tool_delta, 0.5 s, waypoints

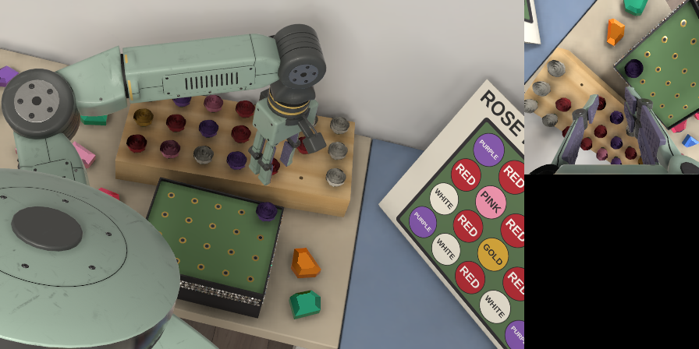R 169 1118 870, 0 100 0, -80 0 -60, 42. Base. Camera 1261, 11 79 60, 99 -13 0

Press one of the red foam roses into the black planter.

R466471534500499496500 B500500500
